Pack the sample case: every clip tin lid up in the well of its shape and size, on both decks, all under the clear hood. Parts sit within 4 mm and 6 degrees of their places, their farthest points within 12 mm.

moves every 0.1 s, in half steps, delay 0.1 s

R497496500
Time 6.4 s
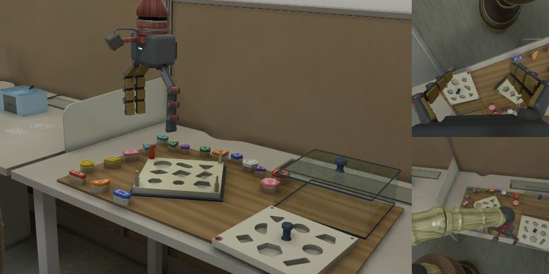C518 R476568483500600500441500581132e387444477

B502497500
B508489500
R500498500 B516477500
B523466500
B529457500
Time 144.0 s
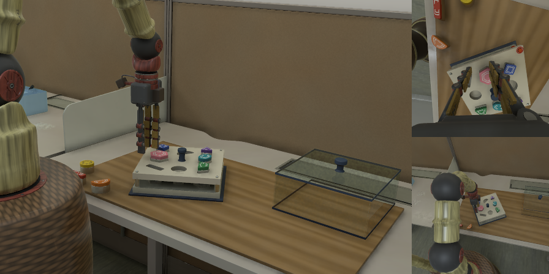C518 R460610572500600500537500593040e431461509

R394502472501512502500
R395508474500514503500
R397520475500514503500
R398532474498512501500
R408540477501512502500
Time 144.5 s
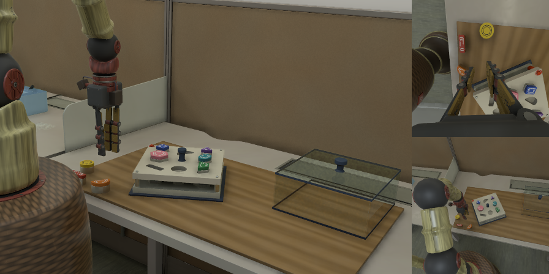C518 R433612566501600500548499588030e418458506

R422542479501510502500
R447534484501506502500
R471522491500504503500
R489510495
hold
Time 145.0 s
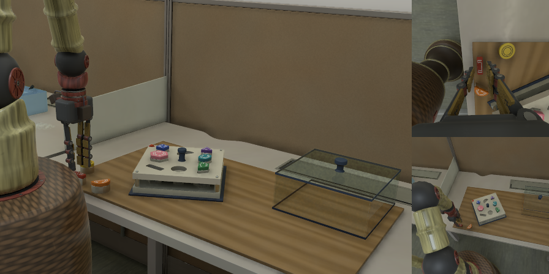C518 R416621562501600500554499584030e411461510

hold
R500496497
hold
R502506499
R500514500
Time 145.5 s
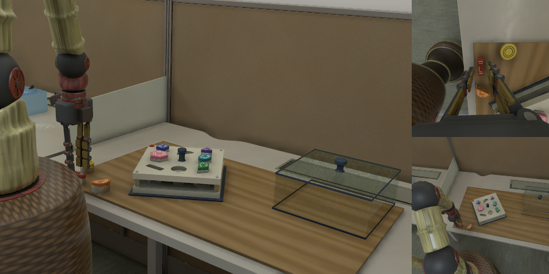C518 R416622562500600500555500584030e411462511

R499520498
R499520498502500499500
R500516497
R499510496502500499481
R500506497
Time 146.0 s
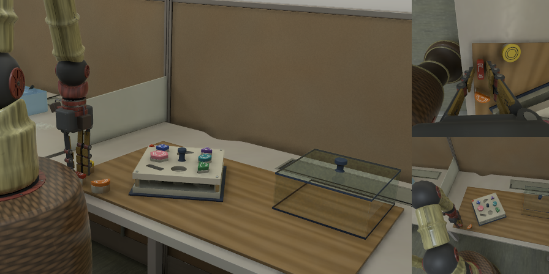C518 R416627562500600500555500584030e411465514

hold
R499500498
hold
hold
R500496497
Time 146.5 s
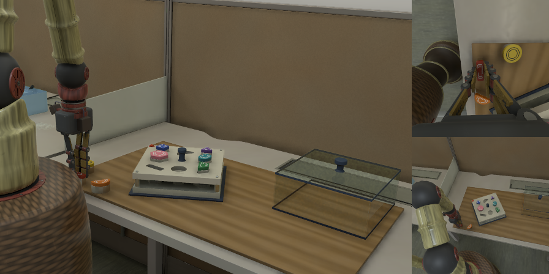C518 R416629562501600501555499584017e411466515

hold
R500496497500500500493
R500496497500500500504
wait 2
R500488497
R503476498
R518456497
R537444496
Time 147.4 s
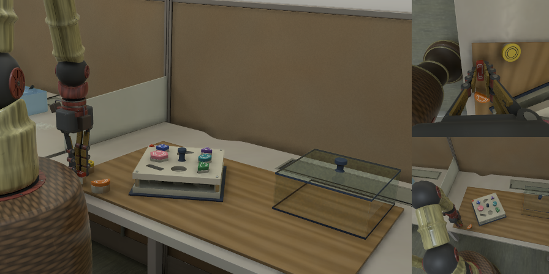C518 R416627562501600501555499584017e411464514

R560436494
R576438493
R583446493498502501500
R586460493
R587478492
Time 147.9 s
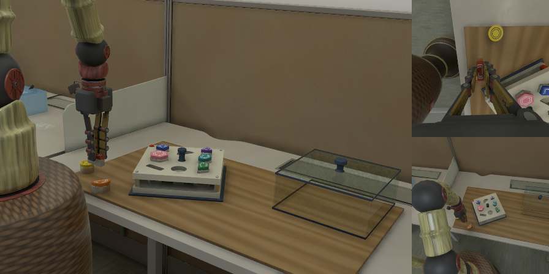C518 R431612561499600501555500584017e418456503

R590492492
R589498491
R589498491500502497500
R586498490
R582498491
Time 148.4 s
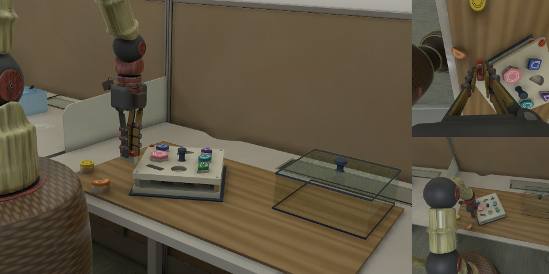C518 R454610559499600501556500583017e428457502

R569500493
R550502494
R528502498
R510502497
hold
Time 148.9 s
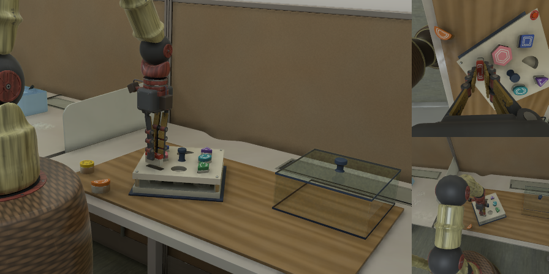C518 R470611558500600500556500583017e436459503

hold
hold
hold
R500502497
R500506497
R499508498
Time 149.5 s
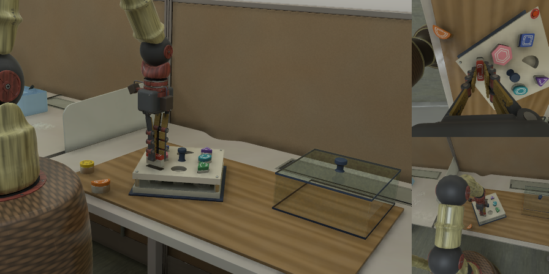C518 R470611558500600500556500583017e436460503

R499508498
R498508497
R499508496
R500508497
R500508497500500500510
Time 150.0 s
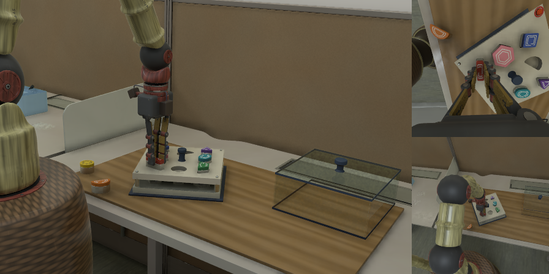C518 R470614558500600500556500583017e437461505

R499506498500500500509
hold
hold
hold
hold
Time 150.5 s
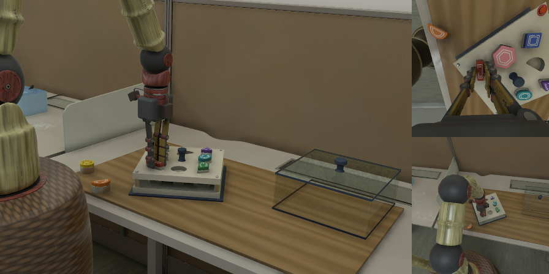C518 R470616558500600500556500583023e437462506

hold
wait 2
R500490497
R500480497
R499470498
R496466498500500500529
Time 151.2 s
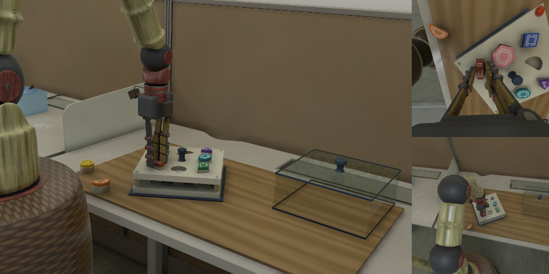C518 R470614558500600500556500583026e437461505

R483472504500496500500
R469482512500492500500
R443492523500486500500
R421494534500482500500
R407496542500478500500
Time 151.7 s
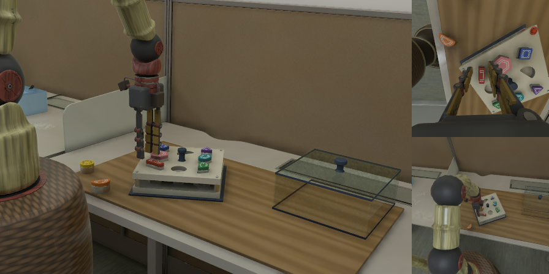C518 R462610562500600500550500587044e432458504

R402498542501478502500
R401500543501476502500
R401506543501476502500
R401518543501476502500
R402532542501476502500
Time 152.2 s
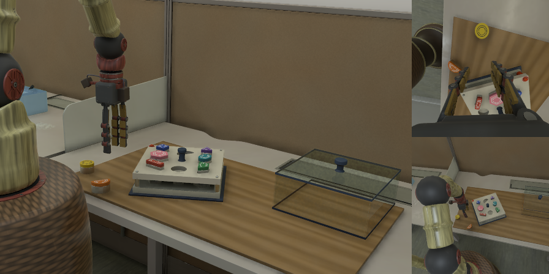C518 R436611574501600500531500595055e421459509

R413540540501478502500
R427542532501482502500
R451532520501488502500
R474522509
R491508501
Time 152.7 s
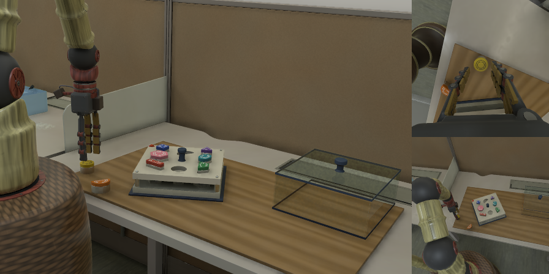C518 R418621582501600500516500599055e412466520

hold
hold
hold
R499508498
R499516498
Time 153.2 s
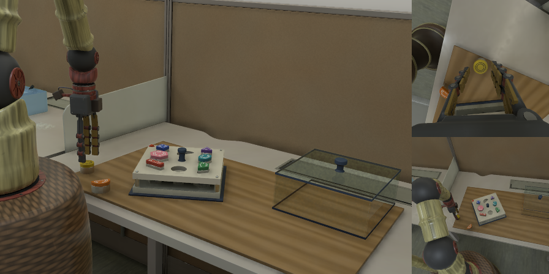C518 R417622583500600500516500599055e412467521

R498522497
R499520498
R500516497
R500510497501500502481
R500504497
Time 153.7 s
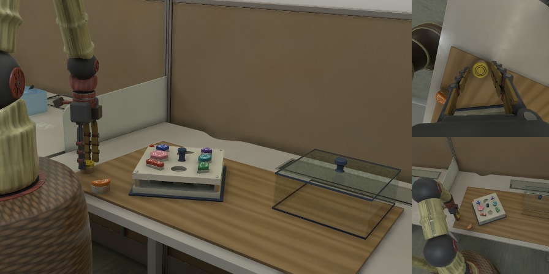C518 R417627583500600500516500599055e412471524

R500502497
hold
hold
hold
hold
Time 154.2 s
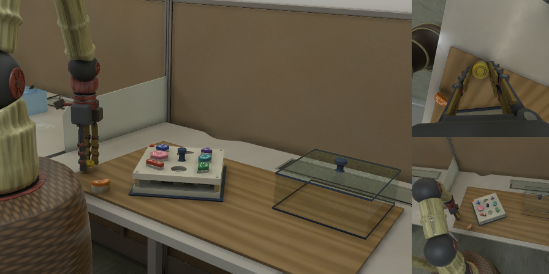C518 R417628583499600500516500599041e412471525

hold
hold
R500486497502500499494
R505474497
R519456492500498500500
R536444485
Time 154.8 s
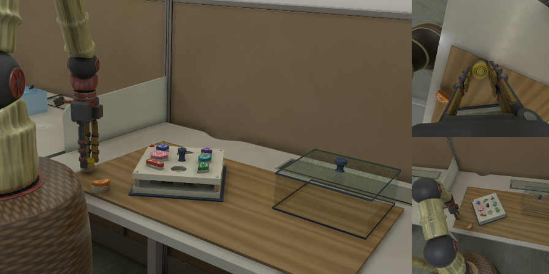C518 R419624582500600501515499599040e413468522

R557432477500498500500
R576428468
R586432466499498498500
R588442465497496500500
R588462465
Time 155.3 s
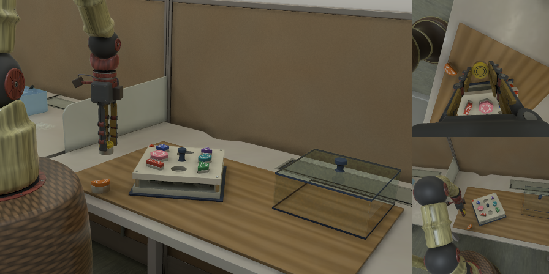C518 R435609576499600501514499599040e419460511

R589478466499496498500
R589490464
R589494464499496498500
R589498464
R589498466500496497500
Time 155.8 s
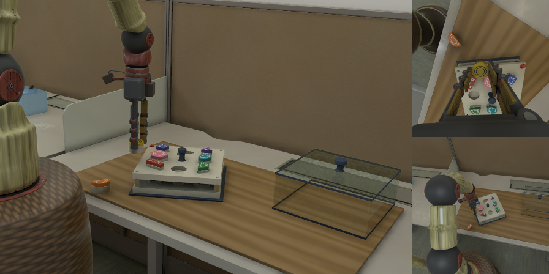C518 R458605567499600500510500599040e428457505

R589498466
R588498465499496498500
R583500465
R574506470
R553514477500498497500
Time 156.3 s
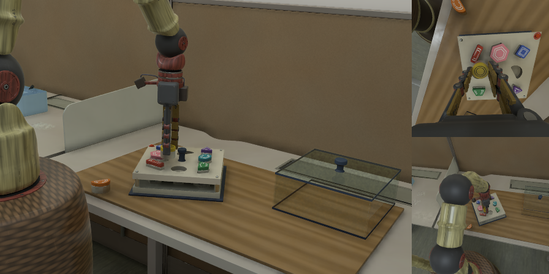C518 R481606559499600500508500600040e439459502

R531520485
R513520494
R502516496500500500500
hold
hold
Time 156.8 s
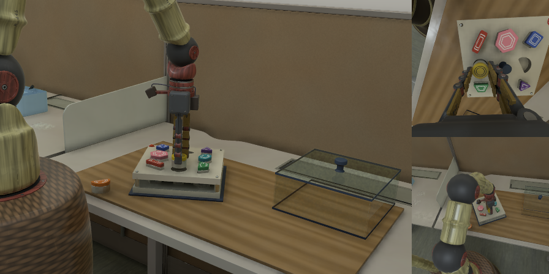C518 R487611557500600500507500600040e444462503

hold
hold
R500498497
R500502497
R499506498
R499508498
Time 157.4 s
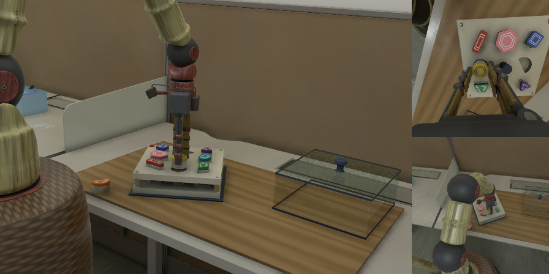C518 R487611557500600500507500600040e445462503

R499508498
R499508496
R499508496
R499508496
R500508497500500500510
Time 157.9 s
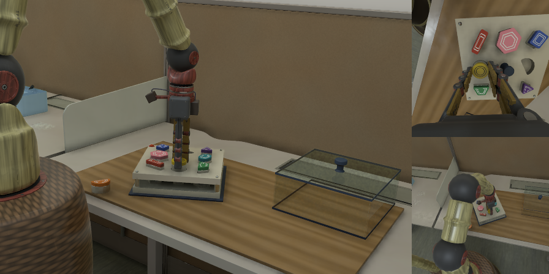C518 R487614557499600500507500600040e446464505

R499506498
R499502498
hold
hold
hold
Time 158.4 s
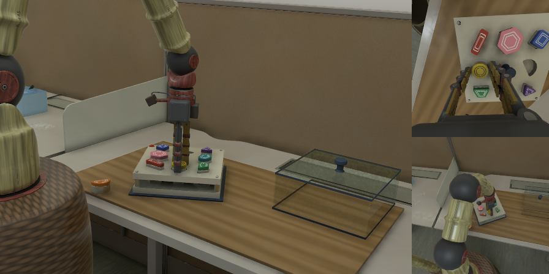C518 R487616557499600500507500600050e446465506

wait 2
R500488497
R500480497
R499470498
R495468496500498500490
R485472496500496500500
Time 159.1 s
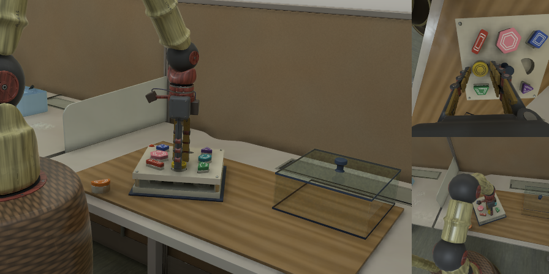C518 R487613557499600500507500600050e445463504

R470482492500492500500
R445492488500484500500
R422496487500478500500
R408496484500474500500
R404496482500472500500
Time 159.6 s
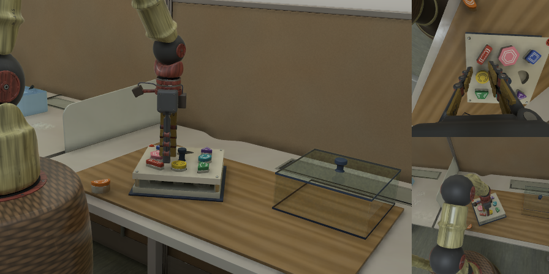C518 R476610555500600500496500600040e438459501

R403500481501472502500
R404508482501472502500
R404522482501472502500
R407532483500472500500
R414540482498474501500
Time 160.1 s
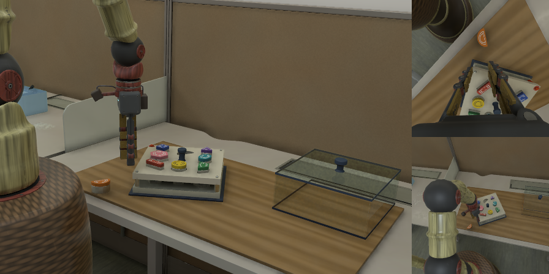C518 R451612551501600501472500596040e426456498

R426540486500478503500
R451534490501486502500
R475522493501492502500
R489510495
hold
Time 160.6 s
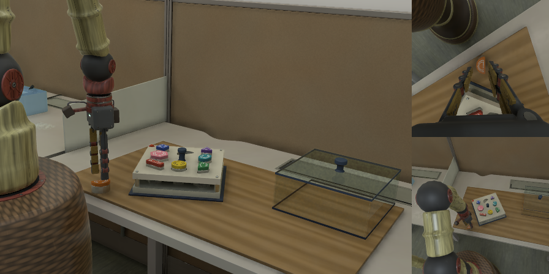C518 R436621549501600500456500590040e421459503

hold
R500496497
R500498497
R500506497
R502514499
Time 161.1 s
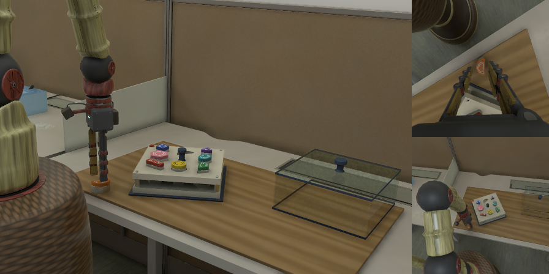C518 R435622548500600500456500590040e421459504

R500520497
R499520498
R499516498
R499512498502500499481
R500506497
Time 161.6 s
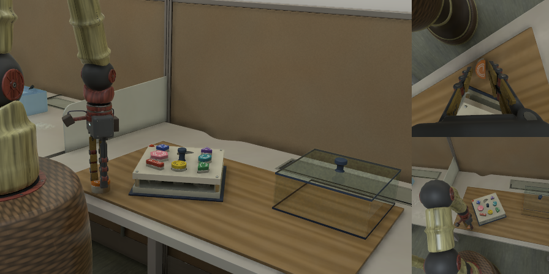C518 R435627549500600500456500590040e422463508

R500502497
hold
hold
hold
hold
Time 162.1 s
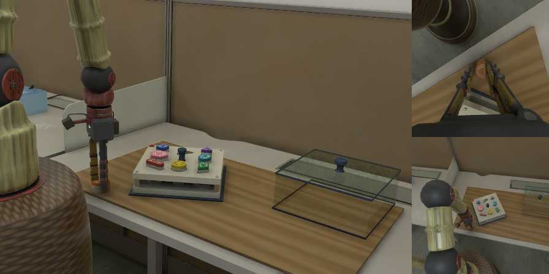C518 R435628549501600500456500590027e423463508

hold
hold
R500488497501500502494
R502476499501498502500
R507458503500488500500
R513444508499478498500
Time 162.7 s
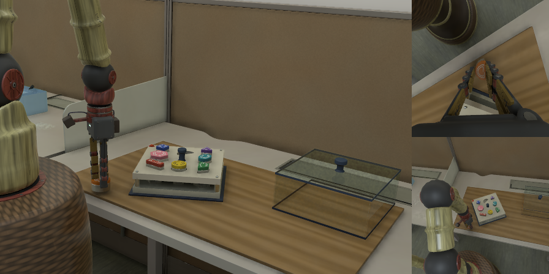C518 R436626549500600501455499590026e422462507

R518430514500468500500
R520428515498464501500
R523430518500460500500
R524440517500460500500
R524456517500460500500
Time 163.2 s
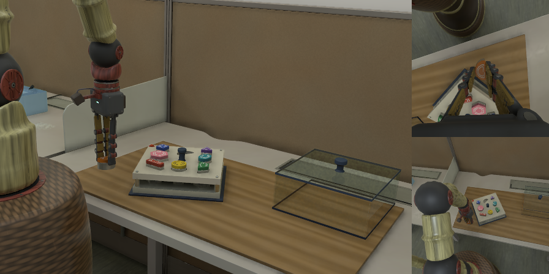C518 R440611552500600501433499574026e421454498

R523472515499460498500
R523488515499460498500
R523494515500462500500
R523496518500462500500
R523496515502460499500
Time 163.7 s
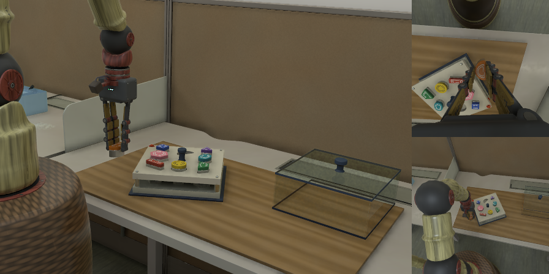C518 R446604557500600500411500545026e423453497

R523496515502460499500
R522498514502460499500
R523498515500460500500
R524496517500460500500
R523496515500462500500
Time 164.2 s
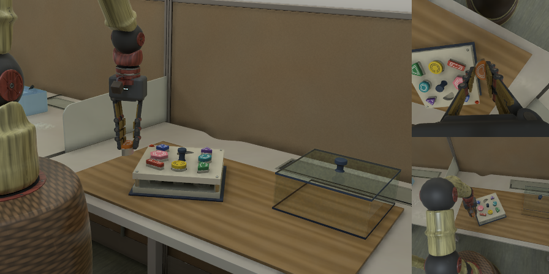C518 R452604562500600500401500511026e426455501

R523496515502462499500
R523496515502460499500
R523496515502460499500
R522498517500460500500
R522496517500460500500
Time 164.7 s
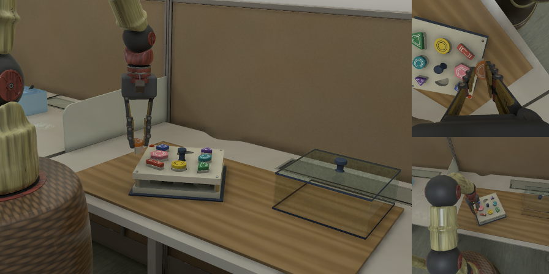C518 R459604567500600500403500475026e429457504

R523496515500460500500
R525496514502462499500
R523496515502462499500
R523496515502460499500
R522496517500460500500
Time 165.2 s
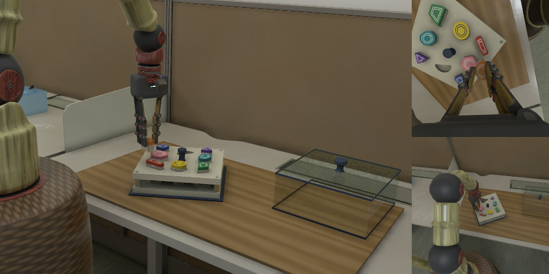C518 R465604571500600500418500443026e432459507

R523496515500460500500
R523498515500460500500
R523496515502460499500
R523496515502462499500
R523496515502462499500
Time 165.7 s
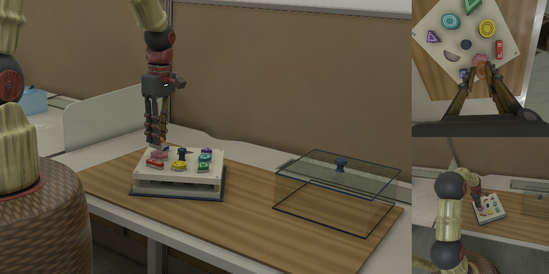C518 R471604576500600500443500418026e436462510

R523496515500460500500
R523496515500460500500
R523496515500460500500
R523496515502460499500
R523496515502460499500
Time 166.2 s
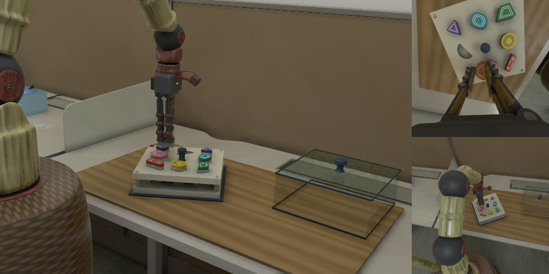C518 R478604581499600500479499402026e440465514

R523496515502460499500
R523496515500462500500
R522496517500462500500
R522502517500460500500
R523508515502460499500
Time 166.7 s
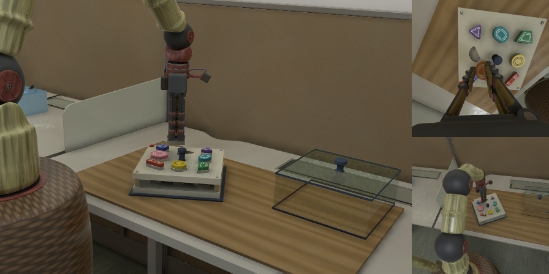C518 R483604586500600500511500401026e442467517

R522518514502462499500
R519522513502466499500
R513522508500476500500
R508514504500486500500
R503506498
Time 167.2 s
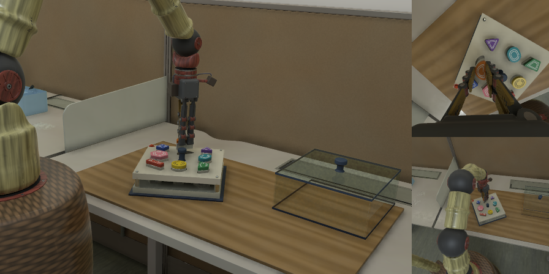C518 R488609590500600500541500409026e446473521

R500498497502498499500
hold
hold
R500498497
R500502497501500502500
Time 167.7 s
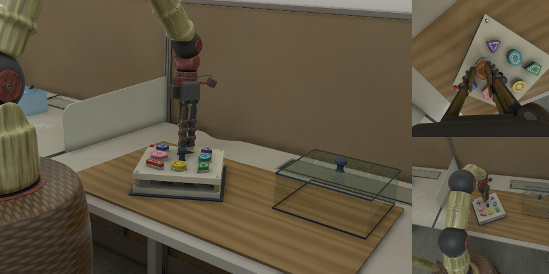C518 R489611590500600500544500410026e446473521

R500506497
R498508497
R498506497
R498506497
R500508497
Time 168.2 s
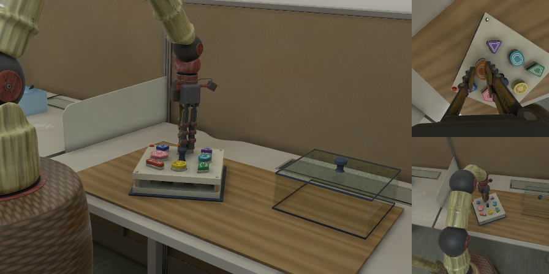C518 R489613590499600500544501410026e447475522

R500508497
R500508497500500500510
R500504497500500500509
hold
R499498498
